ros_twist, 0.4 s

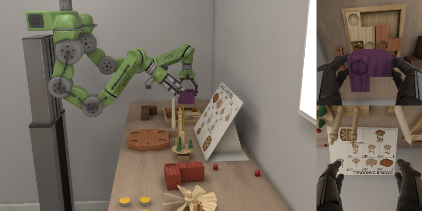R 575 -163 274, 77 5 -64, -7 100 0, 126, tips 18 -74 147, 18 74 147, -18 74 147, -18 -74 147. L 656 264 150, -1 -1 -100, -100 5 1, 93, tips 18 57 147, 18 -52 147, -18 -51 147, -18 57 148. Base. Camera 463 -1726 638, 1 96 -27, 100 -2 -2

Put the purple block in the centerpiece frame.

right_twist: {linear: {x: 0.000, y: 0.001, z: 0.000}, angular: {x: 0.00, y: 0.00, z: 0.00}}
right_gripper: {position: 0.126}
right_thumb: {thumb_x: 0.000, thumb_y: 0.000, thumb_z: 0.000}
right_index: {index_x: 0.000, index_y: 0.000, index_z: 0.000}
right_middle: {middle_x: 0.000, middle_y: 0.000, middle_z: 0.000}
right_ring: {ring_x: 0.000, ring_y: 0.000, ring_z: 0.000}
left_twist: {linear: {x: 0.039, y: 0.047, z: -0.044}, angular: {x: 0.00, y: 0.01, z: 0.18}}
left_gripper: {position: 0.078}
left_thumb: {thumb_x: 0.000, thumb_y: 0.000, thumb_z: 0.000}
left_index: {index_x: 0.000, index_y: 0.000, index_z: 0.000}
left_middle: {middle_x: 0.000, middle_y: 0.000, middle_z: 0.000}
left_ring: {ring_x: 0.000, ring_y: 0.000, ring_z: 0.000}
cmd_vel: {linear: {x: 0.000, y: 0.000}, angular: {z: 0.000}}
